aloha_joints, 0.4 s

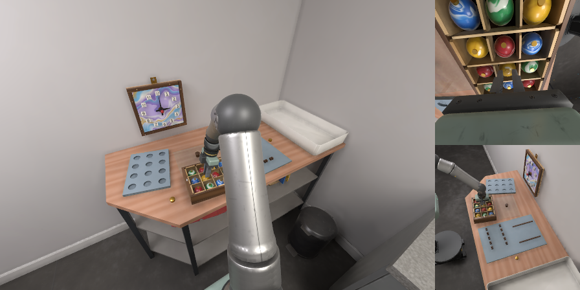R joints 19 34 2 102 14 49 69, 536 -112 76, -1 21 -98, -99 11 3, 19. Torso joints 530. Camera 9 109 704, 69 -37 -62, -47 -88 0
[0.334, 0.593, 0.031, 1.774, 0.245, 0.863, 1.208, 0.17, 0.530]

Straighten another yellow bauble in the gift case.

[0.334, 0.607, 0.031, 1.778, 0.248, 0.844, 1.205, 0.17, 0.530]
